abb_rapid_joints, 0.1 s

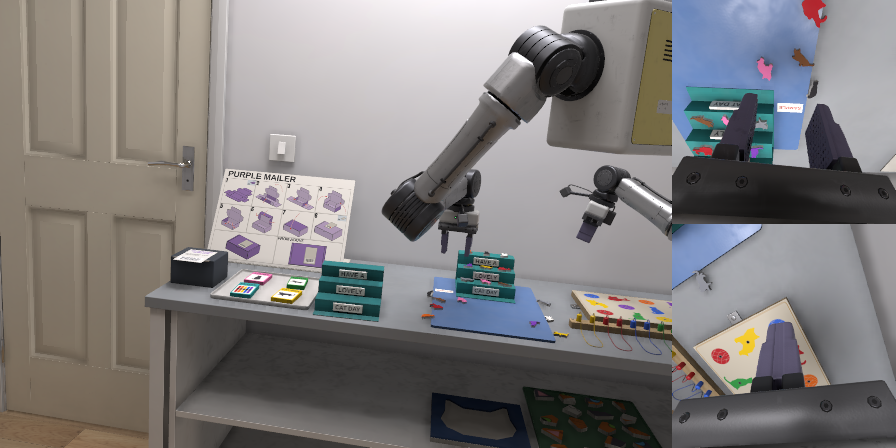R joints -18 15 14 129 29 -99 -30, 306 -330 937, 23 15 -96, 53 -85 -1, 0. L joints 27 25 -60 109 36 -100 14, 374 84 909, 0 -1 -100, 75 66 -1, 47. Torso joints 577. Base. Camera -760 1144 1250, 84 -51 -19, -51 -86 7
T_ROB_R: MoveAbsJ [-18.3,14.7,13.8,129.2,28.6,-99.4,-30.4], vmax, fine, tool0;
T_ROB_R: g_MoveTo 0.0;
T_ROB_L: MoveAbsJ [26.8,25.1,-59.6,109.5,36.4,-100.1,14.2], vmax, fine, tool0;
T_ROB_L: g_MoveTo 47.4;
Set_torso [577.2];
Set_base [0.0,0.0,0.0];

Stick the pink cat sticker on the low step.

T_ROB_R: MoveAbsJ [-18.0,14.5,13.4,129.0,28.2,-99.5,-30.2], vmax, fine, tool0;
T_ROB_R: g_MoveTo 0.9;
T_ROB_L: MoveAbsJ [26.9,25.4,-59.4,109.5,36.5,-100.1,14.0], vmax, fine, tool0;
Set_base [-11.2,-13.4,-2.8];
